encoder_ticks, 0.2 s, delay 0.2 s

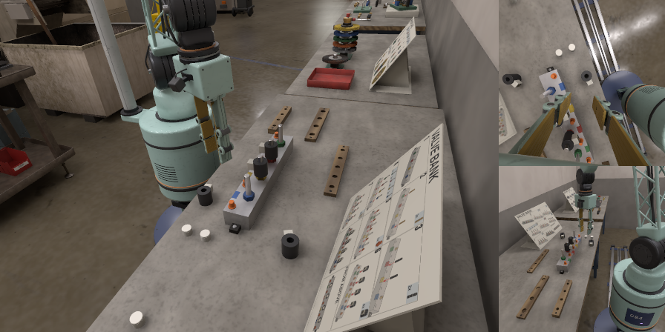R joints 133 13 134 3 33 72, -297 -364 160, 2 -2 -100, 46 89 -1, 58. Torso joints 37. Base. Camera -866 -736 582, 72 36 -59, 40 -91 -7
3561,2200,3567,2077,2425,2873,58,37,0,0,2048

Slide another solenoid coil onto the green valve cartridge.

3622,2258,3588,2048,2343,2516,58,37,0,0,2048
